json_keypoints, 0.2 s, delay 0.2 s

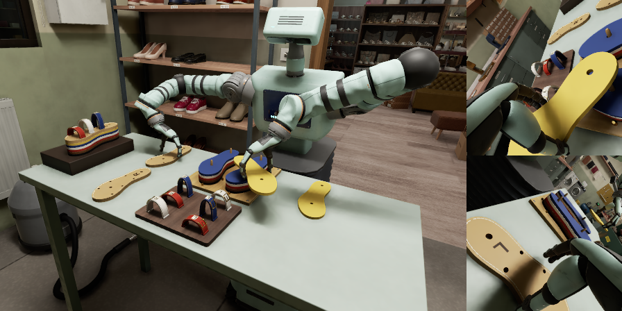R 346 -383 29, 4 1 -100, -1 100 1, 80, tips 13 -7 104, 17 86 105, 3 86 105. L 466 44 107, 4 3 -100, -77 64 -1, 65, tips 13 -1 105, 18 -77 105, 3 -81 105. Base. Camera 1148 336 473, -81 -44 -40, -49 87 3
{"right": {"points": [340.4, -383.8, 148.9, 346.3, -432.6, 28.5, 344.8, -332.4, 29.5], "thumb": [13.1, -6.9, 104.4], "index": [17.5, 85.9, 105.3], "middle": [3.3, 85.8, 105.4]}, "left": {"points": [461.4, 40.2, 226.9, 433.2, 71.1, 106.6, 498.5, 16.1, 107.5], "thumb": [12.5, -1.4, 104.6], "index": [18.0, -77.3, 105.1], "middle": [3.1, -81.3, 105.3]}, "base": [0.0, 0.0, 0.000]}

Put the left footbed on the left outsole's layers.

{"right": {"points": [340.6, -383.5, 148.9, 346.4, -432.6, 28.5, 344.9, -332.4, 29.4], "thumb": [13.1, -7.0, 104.6], "index": [17.4, 85.9, 105.3], "middle": [3.3, 85.9, 105.3]}, "left": {"points": [430.0, 23.3, 225.3, 416.6, 55.3, 105.1, 454.3, -4.2, 105.7], "thumb": [13.4, -15.1, 105.0], "index": [17.7, -70.1, 106.0], "middle": [3.1, -76.9, 105.7]}, "base": [0.0, 0.2, 0.000]}
